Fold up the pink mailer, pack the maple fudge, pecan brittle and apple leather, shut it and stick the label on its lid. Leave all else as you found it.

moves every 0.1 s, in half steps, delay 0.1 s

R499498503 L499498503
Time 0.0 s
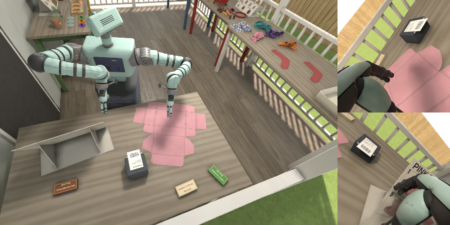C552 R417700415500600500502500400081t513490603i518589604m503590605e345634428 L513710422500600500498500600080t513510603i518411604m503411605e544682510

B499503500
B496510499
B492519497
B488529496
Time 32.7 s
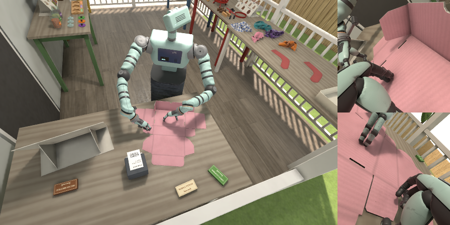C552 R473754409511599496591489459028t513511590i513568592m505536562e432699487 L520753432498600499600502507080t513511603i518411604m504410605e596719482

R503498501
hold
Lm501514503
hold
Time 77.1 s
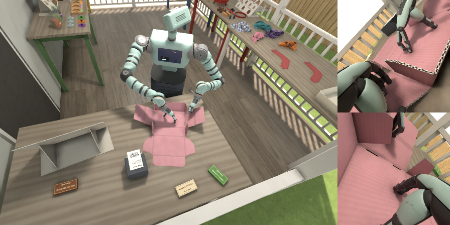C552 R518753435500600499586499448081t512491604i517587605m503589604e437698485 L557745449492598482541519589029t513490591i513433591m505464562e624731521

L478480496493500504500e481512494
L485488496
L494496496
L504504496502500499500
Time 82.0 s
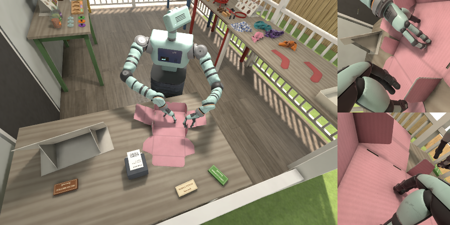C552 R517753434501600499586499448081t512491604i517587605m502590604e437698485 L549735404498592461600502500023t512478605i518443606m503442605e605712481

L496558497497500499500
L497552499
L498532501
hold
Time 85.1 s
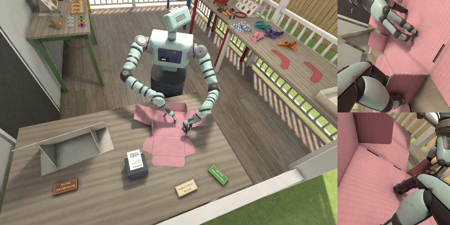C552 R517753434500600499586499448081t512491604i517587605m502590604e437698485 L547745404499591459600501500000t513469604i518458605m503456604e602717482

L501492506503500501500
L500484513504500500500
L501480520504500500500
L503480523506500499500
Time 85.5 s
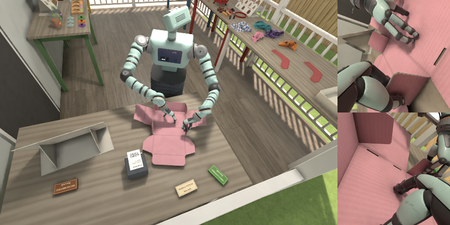C552 R518753434501600499586499448081t512491604i517587605m503590604e437698485 L547744405499592461600501500000t512469604i518458605m503456604e603716482

L501480529509500500500
L500480536509500500500e515500508
L500484540509500500500e517502512
L501490542509502500500
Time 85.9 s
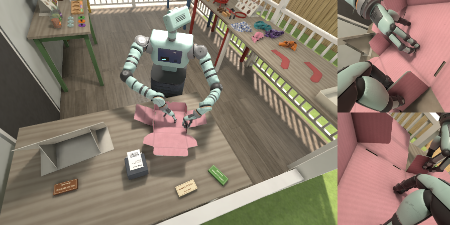C552 R518753435501600499586499449081t513491604i518587605m504590604e436698485 L547740412499594466600501501000t511469604i518458605m503456604e608715485

L501498542509502500500t505488496i499505498m500501500
L501504542509500500500
L500510540511500499500
L500516536511500499500
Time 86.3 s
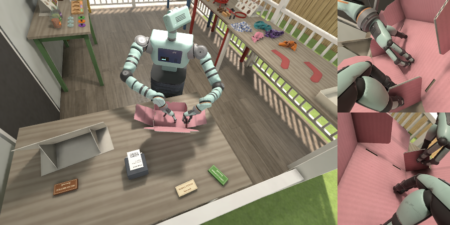C552 R518753435501600499586499449081t513491604i518587605m504590604e437698485 L548740421499596472600501501000t510469604i517458605m503456604e612716488

L500512522
hold
hold
hold
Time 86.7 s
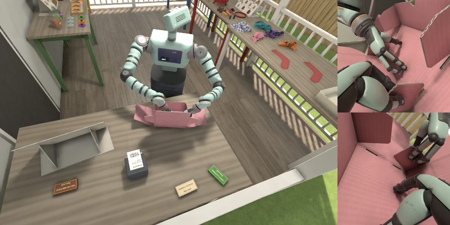C552 R518753435501600499586499449081t513491604i518587605m504590604e437698485 L548742425500597475600500501000t511469604i517458605m503456604e613716489

R495476503t500497499i500504499m500502501 L500504509503500501500
R491436505504502503500t500489495i500513494m500510496 L500508518503498501500
R478408514504508496500t499482489i500518489m500514491 L502508517503498501500
R461404524506514490500t499481487i500521485m500515489e442442509 L500510513
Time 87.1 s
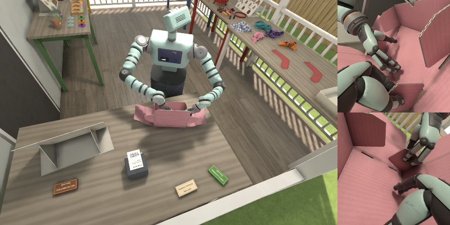C552 R517747435500600500586500448081t513488603i518591604m504593604e435694484 L548742426499597476600501501000t512469604i517458605m503456604e614717490

R447420529506520486500i500513490 L499512512504500498500
R441440530506526481500t500494494i500507494m500508494 L500512509t505489497i500505498m500502499
R448460526507530479500 L499512507503500501500
R458474523505532479500t501499498 L500512509503500501500
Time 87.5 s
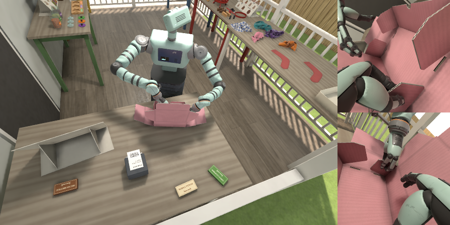C552 R507729440511599502576493436081t512470590i518610591m504608593e419684489 L548744428500597478600500501000t512469604i517458605m503456604e615717491

R463484521503532480500t501499499 L501510506
R466490517503532480500
R468494516502532481500
R472496516501532479500
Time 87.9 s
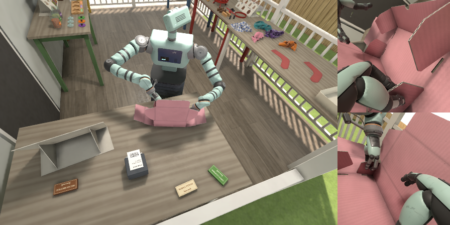C552 R498725445529596499553483417081t513469589i518610590m504610591e406687500 L548745429499598478600501501000t512469604i517459605m503457604e615718492

R473498518501532479500
R476500519502530481500
R480504522501530479500
R485510523501532479500
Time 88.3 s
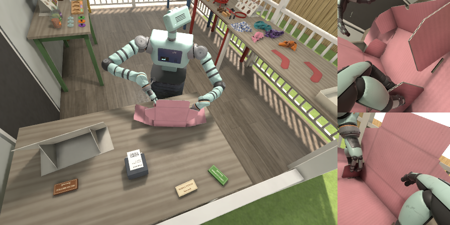C552 R492725449542590491528478407081t513469589i518610590m504610591e400694508 L548745429499598479600501501000t512469605i517459605m503457604e615718492

R489518528501532479500
R496524531500530478500
R501530533500530478500 Li500503499
R507536532500528478500
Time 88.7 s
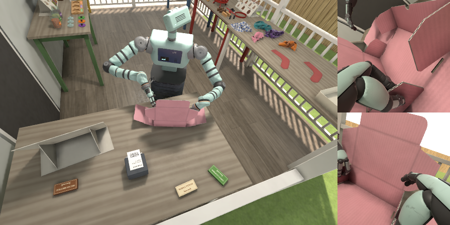C552 R490729454554582480501476403081t513469589i518610590m504611591e399709517 L548745429499598479600501501000t512469605i517459605m503457604e615718492

R508546516500524482500
R506550499498518487500
R503532496499510494500
R501510502
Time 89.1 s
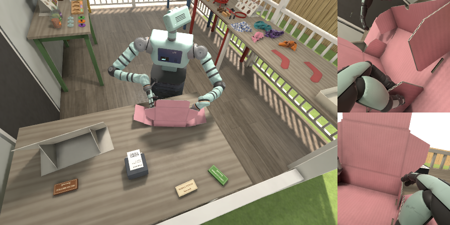C552 R492737456559575471483476404081t513469589i518610590m504611591e404721524 L548745429499598479600501501000t513469604i517458605m503456604e615718492

hold
hold
R498508492500496500500
R494514483502492499500
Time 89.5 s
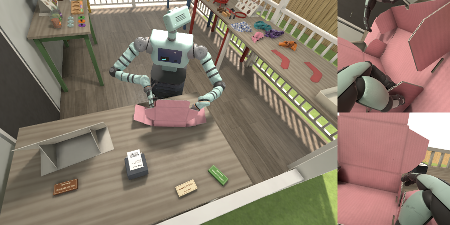C552 R492739456559575470481477405081t513469589i518610590m504611591e404722525 L548745429499598479600501501000t513468604i517458605m503456604e615718492

R495506478510494497500 Lt504489496i500505498m501503498
R498498474516498496500
R499496471515500499500e502470463
R501496470513500498500e503472465
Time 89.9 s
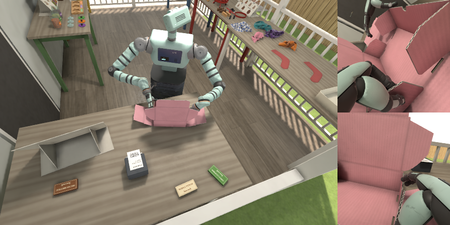C552 R491741451562576479485485402081t514468589i518610590m504611591e403716519 L548745429499598478600501501000t513469604i518459605m504457603e615718492

R504500473511494499500
R507500479509488500500t499501500
R506500486506490499500
R505502493504494500500t498501500
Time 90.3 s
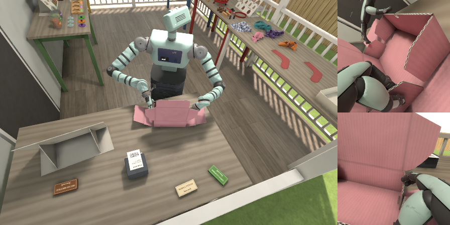C552 R492741446563577487489493401081t514468589i518610590m504611591e404711514 L548745429500598479600501501000t513469604i518459605m504457603e615718492

R503502496504496500500
R502502499504498498500
R500504500502500499500
hold
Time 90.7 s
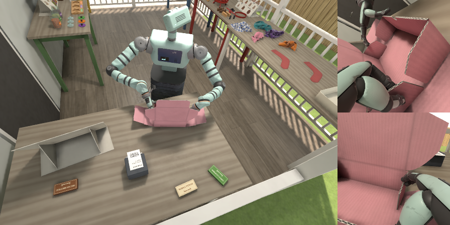C552 R493741445564576493492497400081t514469588i518610590m504611591e404709512 L548745429499598479600501501000t513469604i518459605m504457603e615718492

hold
L499504507502496499500t503491497i499503499m500502499
Rt499500501 L498504514502494499500t501497499i500501500m500501500
Ri499499500 L499504512t500501500i500499500m500499500
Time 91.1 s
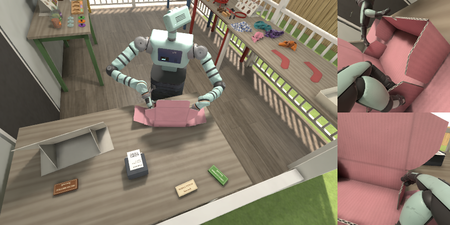C552 R492741445564577493492497400081t513469588i518610590m504611591e404709512 L548745430500598479600501503000t513469604i518459605m504457603e615718492

Rt499500501 Lt500501500i500499500m500498500
Lt500502500i500498501m500497500
Ri498499500 L501496502t500502500i500496501m500497500
Rt498501501 L501466502t501505500i500495500m500494501
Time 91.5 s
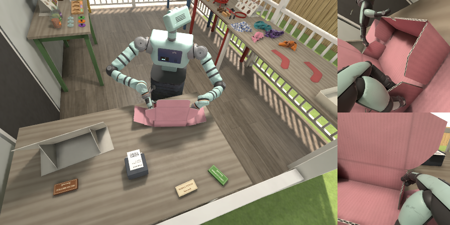C552 R492741445564576493492497400081t512469589i519610589m504611591e404709512 L547745431500598479600500504002t512472605i518459605m504455603e616718493

L504436503499498503500t501511499i500482500m500488501
Rt499501500m500499500 L518436504502488508500t500514500i500479501m500484502
L534450505507478514500t500510500e530488519
Rt501500499i498498502 L542466508509472518500t500505500i500490499
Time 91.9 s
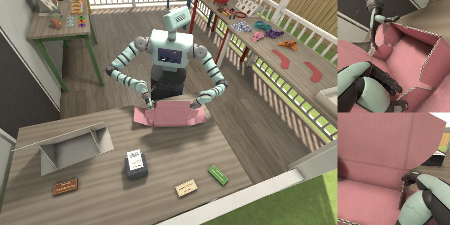C552 R492741445564576493492497400081t511469590i519611588m503611591e404709512 L549735431499598480600503508023t513480604i518446607m504444604e619713492

L545478509507472519500t500501500
L547482508507472519500
Ri497497502 L544482507509472518500m500499500
Ri497497502m501499501 L544484507509472518500
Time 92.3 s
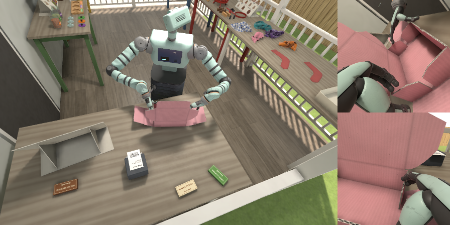C552 R492741445564576492492497400081t513469589i518611589m503611590e404709512 L560729433487598485593517533036t513485604i518436606m504437605e629712502

L544486507508472516500
L542488508510472515500
Ri497497502 L541492506513472516500
L538494505513472516500
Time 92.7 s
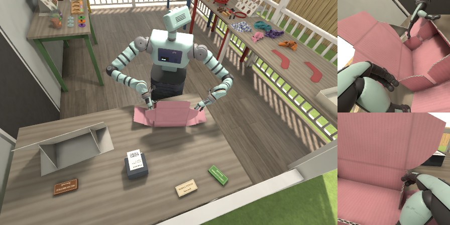C552 R492741445564576492492496400081t513469589i518611589m503611591e404709512 L569726435477597488581525554036t513485604i518436606m504436605e635711511

L538496505513472513500e514502533
Ri497497502m501499501 L538498505515472512500
L538498505516472514500
Rm502499501 L536500504516472514500
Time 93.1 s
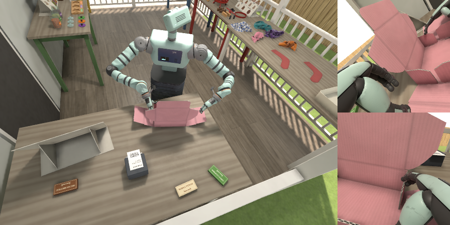C552 R492741445564577492492496400081t513469589i518610589m503611591e404709512 L578725436468595493564526573036t513485604i518436606m504436605e638711518

Ri497497502 L536502504515474512500
L536502504515474512500
L536502504518472513500
Ri496497502 L536502504518472513500
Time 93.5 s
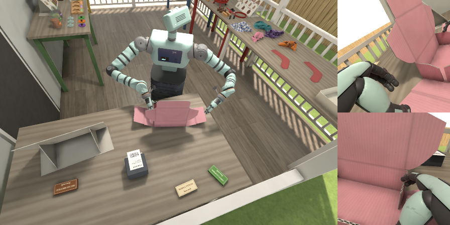C552 R492741445564577492492496400081t513469589i518610590m503611591e404709512 L585726436460592497547523585036t513485604i518436606m504436605e640709522

Rt500500501m502499500 L534502505515476512500
L520502503510486506500
L505498502
Rt501500500
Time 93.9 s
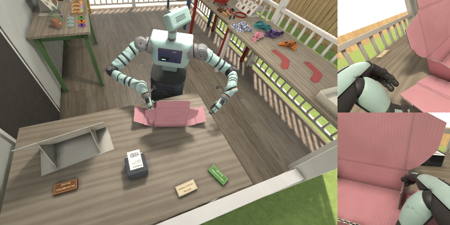C552 R493741445564577492492496400081t513469589i518610590m503610591e404709512 L591726437453588500529516594036t513485604i518436606m504436605e643707526

hold
Rt500500499
hold
Rm502500500 L499498503
hold
L499496503
hold
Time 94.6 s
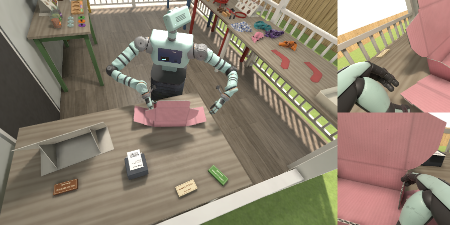C552 R493741445564577492492496400081t513469589i518610590m503610591e404709512 L591726437453588500530516594036t513485604i518436606m504436605e643707527

hold
Ri496498501m503500500
L503518505501494506500
L510552511505484513500
Ri495498501 L509578513507480514500e479558538
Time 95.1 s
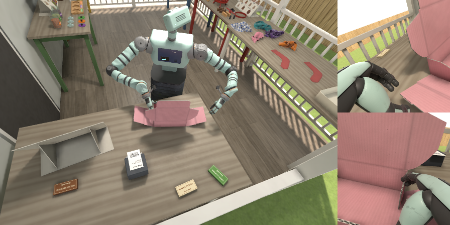C552 R492741445564577492492496400081t513469589i518610590m503611591e404709512 L592729438450587499525516595036t513485604i518436606m504436605e642711530

L502592513507482514500
L482580509503490510500
Rm503500501 L459548503497498504500
Ri495497501 L450508498493508499500
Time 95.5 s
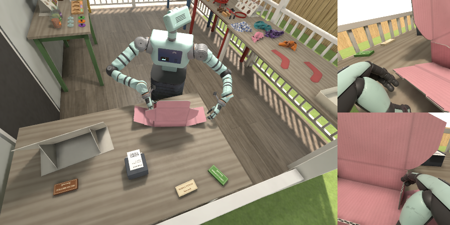C552 R493741445564577492492496400081t513469589i518610590m503611590e404709512 L591746440443582497514514598036t513485604i518436606m504436605e637721535

L457472499488520499500
L462454501482526500500
L460454500479528499500
L459458498479530499500
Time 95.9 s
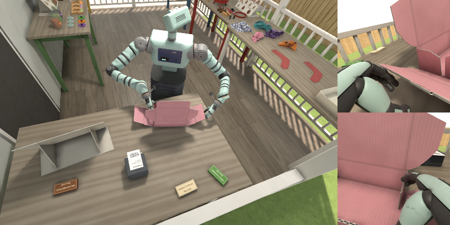C552 R493741445564577492492496400081t513469589i518610589m503611591e404709512 L580741439442582496529524593036t513485604i517436606m504436605e634723530

L462460499479530499500
L464460500479530499500
L466462499479530499500i501500499e484508468
L468464498479530499500
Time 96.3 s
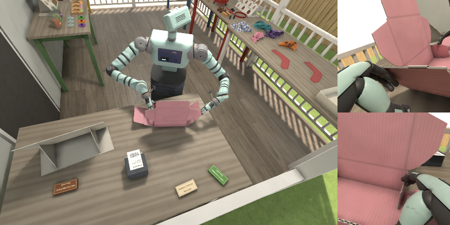C552 R492741445564577492492496400081t513469588i518610589m503611591e404709512 L572734439443582497547536581036t513485604i517436606m504436605e633723525

L466468499479530499500
L466472499479530499500
Ri494497502m503499500 L467476497479528497500
L467480497480528497500i500499501
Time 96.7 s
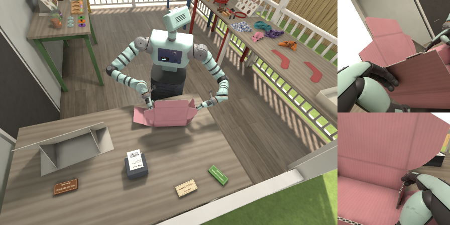C552 R492741445564577492492496400081t513469588i518610589m503611591e404709512 L564727438443582497566548558036t513485604i518437605m504436605e628724515

Rt501499500 L467482497482530496500
L467484497481530494500
L465490497480528492500
L462494497483528488500
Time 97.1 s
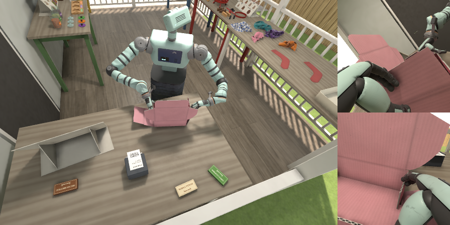C552 R492741445564577492492496400081t514468589i518610590m503611591e404709512 L557723437446584497579552534036t513485604i518437605m504437605e624723506

L460496496485528483500
L458506497489524479500
Rt500500501m503499501 L456520498494516474500
L463534498495508478500
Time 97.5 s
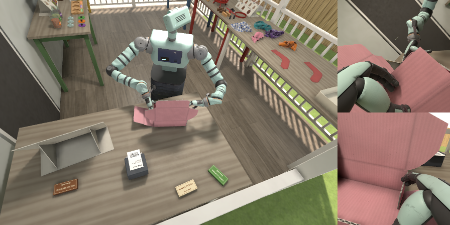C552 R493741445564577492492496400081t514468589i518610590m503611590e404709512 L549724436455589498588544514035t513485604i518438605m504437605e620720498

Rt501500500 L479548499498504487500
Rt499500499 L494556501500502491500
Rt503500499 L499558503500500487500i499499500
Rt500500499 L501544502500498487500i499500500
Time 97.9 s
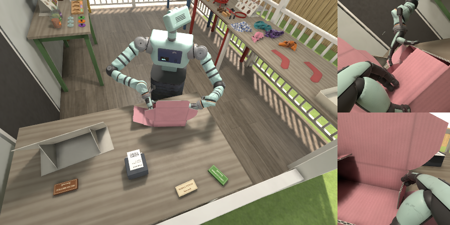C552 R492741445564577492492496400081t514468589i518610590m503611591e404709512 L544736436468595498594532509037t513485604i518436606m504435605e616722496

Rt498501500 L501520502
Rt496501500 L500504500501500497500i500501500m500502500
Rt496501500
Rt496500500
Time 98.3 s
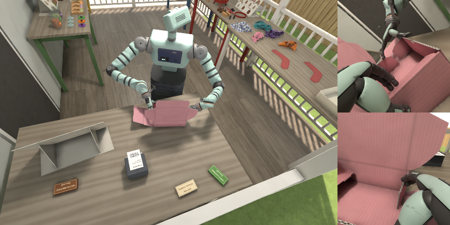C552 R492741445564576492492496400081t514469589i518610590m503611591e404709512 L544740436472596498596528509037t513485604i517436605m504435605e616722496

L501504502500500496500t500495500m499500500e494504501
L503510501500500491500
L504514500501500488500t500495500
L504516500501500488500t500496500
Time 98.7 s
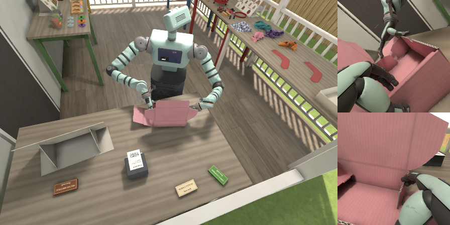C552 R492741445564577492492496400081t512469589i518610590m503611591e404709512 L545741436476597498597524509034t513482605i517436605m503435605e615722495

R501502502t498501500 L504518498501500488500t500496500
Ri495497501 L504516500500500487500t500496500i500501500m501500500
L504514500500500487500t500496500
Rt499501500 L504514500501502488500t500496500i500501500
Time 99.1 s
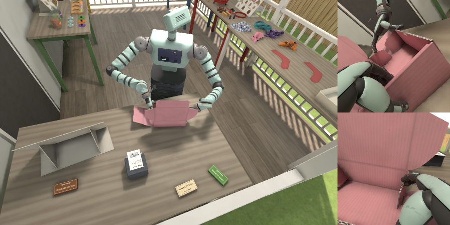C552 R493741445564577492492496400081t512469589i518610590m503611591e404709512 L546745436484599499598516509030t513478605i517435606m503434605e615721494

Rm504499501 L504516500503502487500i500501500
Rt499500500 L504516500502500486500t499497500
Rt499500500 L503514501500500487500t499497500
L504514500499500489500t500497500i500501500m499500500
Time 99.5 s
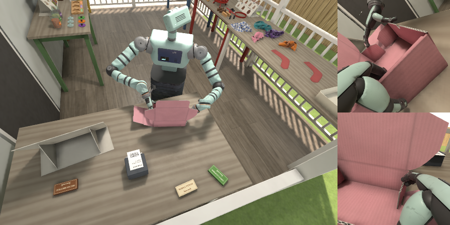C552 R493741445564577492492496400081t513469588i518610590m503611591e404709512 L547748435495600500600505508028t513474605i518433606m504433605e614719492

Rm504498501 L504514500500500491500t500496500i500501500
Rt499501501 L503506501
L503500501t500497499i500504500m500502500
L503496501t501487495i500512498m501506499
